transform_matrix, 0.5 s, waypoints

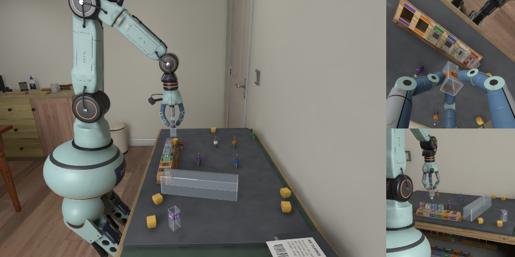R 302 6 183, 1 1 -100, -9 100 1, 24, tips 0 -18 145, 19 10 146, -18 9 146. Base. Camera 392 -961 529, 0 93 -36, 100 0 -2
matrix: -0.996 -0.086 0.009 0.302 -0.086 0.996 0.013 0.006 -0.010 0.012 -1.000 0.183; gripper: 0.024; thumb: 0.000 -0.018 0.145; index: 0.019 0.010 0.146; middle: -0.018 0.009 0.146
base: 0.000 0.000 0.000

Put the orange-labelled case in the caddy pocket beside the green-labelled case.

matrix: -1.000 -0.009 0.003 0.276 -0.009 1.000 -0.003 -0.099 -0.003 -0.003 -1.000 0.174; gripper: 0.009; thumb: 0.000 -0.011 0.142; index: 0.006 0.004 0.140; middle: -0.005 0.003 0.140
